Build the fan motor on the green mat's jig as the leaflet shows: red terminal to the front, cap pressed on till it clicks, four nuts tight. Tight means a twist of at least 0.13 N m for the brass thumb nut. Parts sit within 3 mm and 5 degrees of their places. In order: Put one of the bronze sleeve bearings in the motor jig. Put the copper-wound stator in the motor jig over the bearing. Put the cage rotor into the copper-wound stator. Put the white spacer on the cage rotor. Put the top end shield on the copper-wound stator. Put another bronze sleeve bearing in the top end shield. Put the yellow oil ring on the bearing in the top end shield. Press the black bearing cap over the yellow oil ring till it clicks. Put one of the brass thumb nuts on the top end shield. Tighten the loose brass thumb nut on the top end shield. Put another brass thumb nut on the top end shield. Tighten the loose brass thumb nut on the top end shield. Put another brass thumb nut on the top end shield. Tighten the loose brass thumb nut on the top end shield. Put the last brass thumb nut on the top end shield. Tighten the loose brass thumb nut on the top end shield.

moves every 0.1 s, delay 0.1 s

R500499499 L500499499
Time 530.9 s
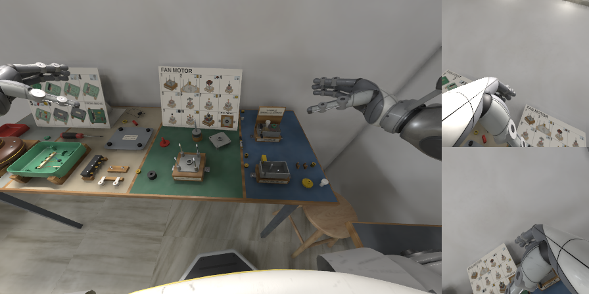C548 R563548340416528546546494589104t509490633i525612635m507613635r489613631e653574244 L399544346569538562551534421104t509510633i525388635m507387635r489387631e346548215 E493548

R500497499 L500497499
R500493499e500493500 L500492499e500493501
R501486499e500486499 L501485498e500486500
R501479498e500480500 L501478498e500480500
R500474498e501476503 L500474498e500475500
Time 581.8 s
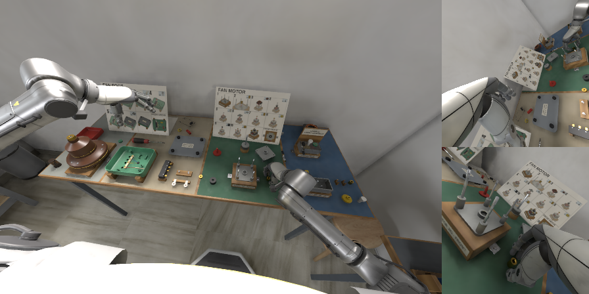C549 R561664343498600509484491598028t515528635i526573635m507573635r489544571e614630241 L422585364496596527423514438104t509510633i525388635m507387635r489387631e351565270 E507549

R500499502497500500500
hold
R500500499499500500500
hold
hold
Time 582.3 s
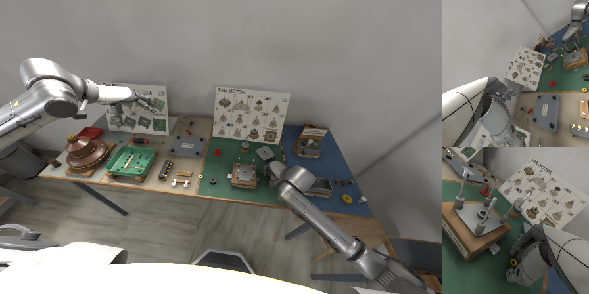C549 R561665343499600506484494598028t515528635i526573635m507573635r489544571e615630243 L422585364496596527423514438104t509510633i525388635m507387635r489387631e351565270 E507549

hold
R501499500t501504500i500497500m500497500
Rt501506500i500496500m500496500
Ri500496500m500496500
Rt501505500i500495500m500496500
Rt501505500i500496500m500496500
Rt501505500i500495500m500496500
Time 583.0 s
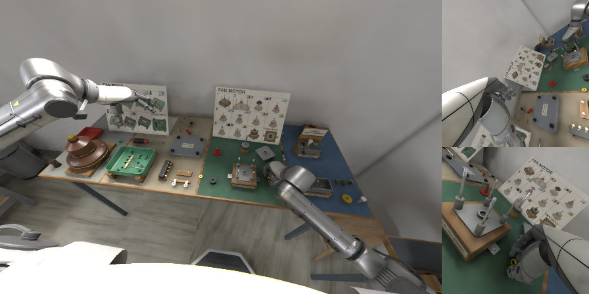C549 R561664344499600506484494598015t516535635i526567635m507567635r489544571e615630243 L422585364496596527423514438104t509510633i525388635m507387635r489387631e351565270 E507549

Rt501505500i500495500m500495500
Rt500501500i500495500m500495500
Rt500503499i500499500m500499500
Rt501509497i499498499m499498498r500500498
Rt501513496i499497498m499497498r500500497
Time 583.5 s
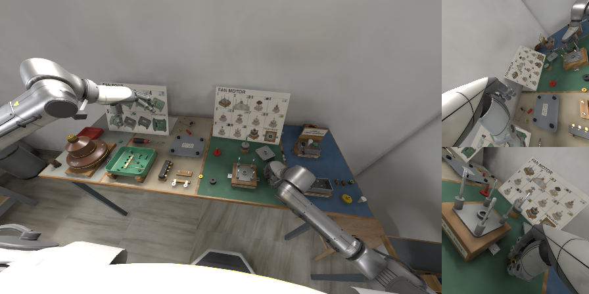C549 R561664344499600506484494598009t516538635i526563636m507564636r489544571e615630243 L422585364496596527423514438104t509510633i525388635m507387635r489387631e351565270 E507549

Rt501511496r500500497
Rt501510497i499494498m500495498r500500497
Rt501509497r500500497
Rt500509498r500500497
Rt500509497r500501497
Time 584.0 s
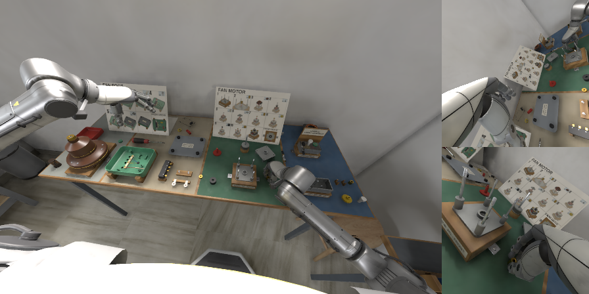C549 R561664343499600506484494598007t517540634i526563635m507564635r489544566e615630243 L422585364496596527423514438104t509510633i525388635m507387635r489387631e351565270 E507549

Rt500510497r500501497
Rt500510497r500501497
R501501498t500510497
Rt500510497r500501498
R501501497t500510497
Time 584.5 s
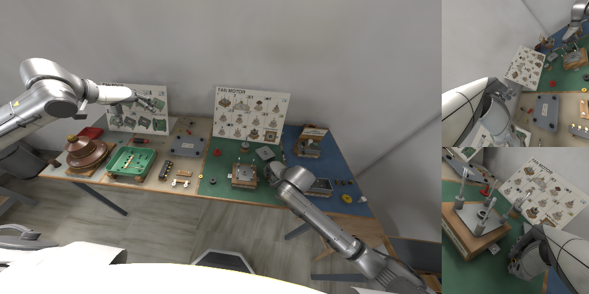C549 R561665343499600506484494598007t517540634i526563635m507564635r489545561e615630243 L422585364496596527423514438104t509510633i525388635m507387635r489387631e351565270 E507549

Rt500509497r500501499
R501501498t500509497
R501501498t500509497
Rt500509497
Rt500509497
Rt500509497
Rt500509497
Rt500509497
Rt500509497
R501498498t500509497
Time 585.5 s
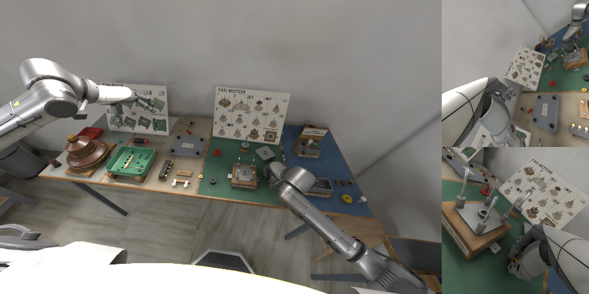C549 R561665343499600506484494598007t517540634i526563635m507564635r489546560e615630242 L422585364496596527423514438104t509510633i525388635m507387635r489387631e351565270 E507549

R501492498t499509497
R500483499t499509497
R500472500t499509497
R501463500t499509497
R501456499t499509497
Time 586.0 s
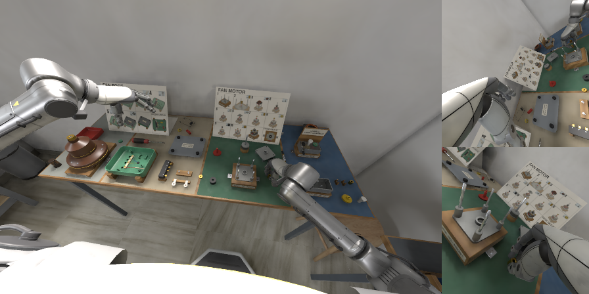C549 R561654343499600506484494598007t517540634i526563635m507564635r489546560e617627246 L422585364496596527423514438104t509510633i525388635m507387635r489387631e351565270 E507549

R499452499t499509497
R496450500t499510497
R487456501t499510497
R473466502t499509497
R461478504499499499500t499509497e477500540
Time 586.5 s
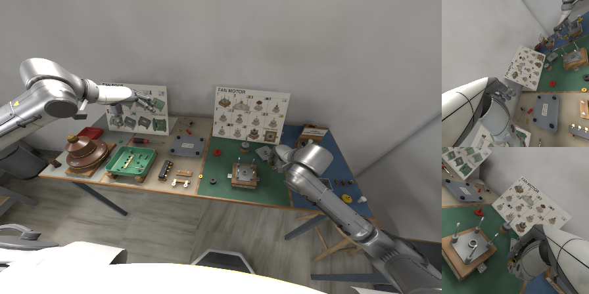C549 R555632343499600506484494598007t517540634i526563635m507564635r489546560e616623260 L421585364496596527423514438104t509510633i525388635m507387635r489387631e351565270 E507549

R455489505t499509497e471503538
R453498505t499509497e467506532
R452503504500499500500t499509497
R462513502t499509497
R480530500500499501500t499509497
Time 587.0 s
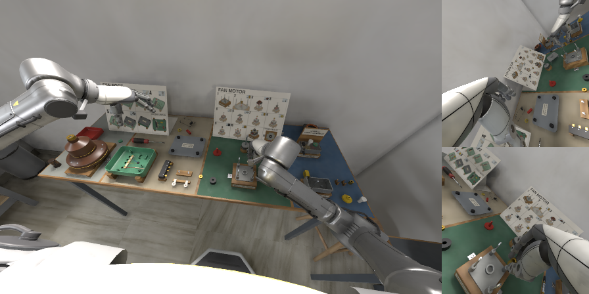C549 R532632346500600505482495598007t517539634i526563635m507564635r489546560e600626274 L422585364496596527423514438104t509510633i525388635m507387635r489387631e351565270 E507549

R495539499t499509497
R501537498t499509497
R502527499t499509497
R501517499t499509497
R501509499t499509497
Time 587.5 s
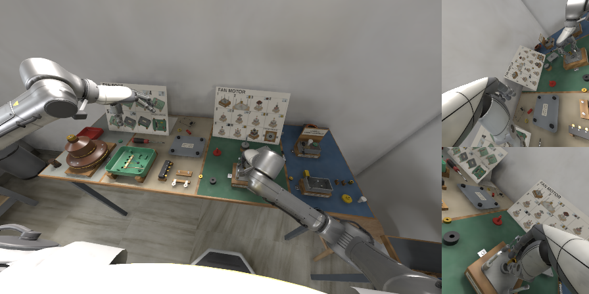C549 R530648346499600505482495598007t517539634i526563635m507564635r489546560e599631266 L422585364496596527423514438104t509510633i525388635m507387635r489387631e351565270 E507549

Rt498509497
Rt498509497
R501499499t498509497
Rt498509497
Rt498509497
Rt498509497
Rt498509497
Rt498509497i498494498
R501500499t498509497
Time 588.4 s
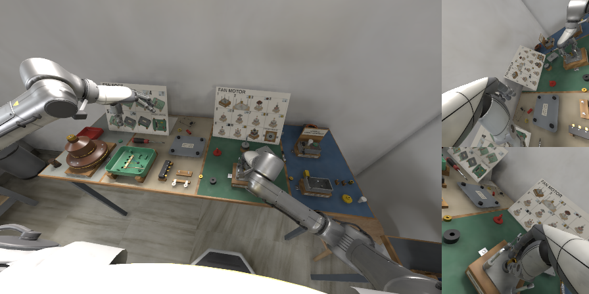C549 R530649346499600505482495598007t517539634i526563635m507564635r489546560e599631266 L422585364496596527423514438104t509510633i525388635m507387635r489387631e351565270 E507549

R501502499t498509497
R501503500t498509497
R501503499t498509497
R501502499t498509497
R501502499t498510497
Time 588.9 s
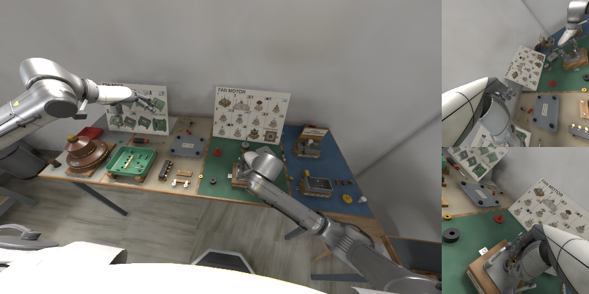C549 R530651346499600505482495598008t517539634i525562635m507563635r489546560e599631265 L422585364496596527423514438104t509510633i525388635m507387635r489387631e351565270 E507549

R500501500t498510497
R499501499t498510497
R500500498t497510497
R501500497t497510497
R502500498t497510497
